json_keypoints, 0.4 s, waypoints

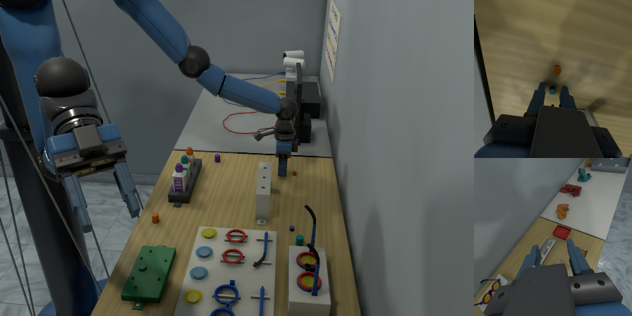R 354 -572 421, 49 -65 -58, -80 -60 0, 54. L 591 240 17, 0 0 -100, 0 -100 0, 31. Base. Camera 575 -1009 766, -10 86 -49, 99 11 0
{"right": {"points": [295.5, -493.8, 490.3, 383.8, -549.5, 420.6, 324.8, -594.2, 420.8]}, "left": {"points": [591.5, 240.1, 137.4, 591.1, 214.6, 17.4, 591.2, 265.5, 17.4]}, "base": [0.0, 0.0, 0.000]}

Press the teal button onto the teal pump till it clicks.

{"right": {"points": [295.2, -493.9, 490.6, 383.6, -549.7, 420.8, 324.5, -594.3, 421.0]}, "left": {"points": [590.6, 240.0, 133.0, 590.2, 214.4, 13.1, 590.4, 265.4, 13.0]}, "base": [0.1, 0.0, 0.000]}
